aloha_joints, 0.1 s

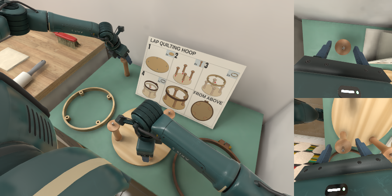R joints 54 55 -81 136 -119 90 -33, 283 -181 132, 0 0 -100, 93 37 0, 76. L joints 84 26 -109 67 -103 50 42, 638 171 121, 38 -4 -92, -14 -99 -1, 70. Torso joints 504. Base. Camera 121 -280 658, 52 31 -80, 50 -86 -1
[1.469, 0.455, -1.905, 1.168, -1.795, 0.874, 0.726, 0.63, 0.942, 0.967, -1.405, 2.374, -2.070, 1.569, -0.572, 0.69, 0.504, 0.000, 0.000, 0.000]

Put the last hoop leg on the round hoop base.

[1.453, 0.441, -1.904, 1.140, -1.796, 0.862, 0.717, 0.63, 0.942, 0.967, -1.405, 2.374, -2.070, 1.569, -0.572, 0.69, 0.504, 0.000, 0.000, 0.000]
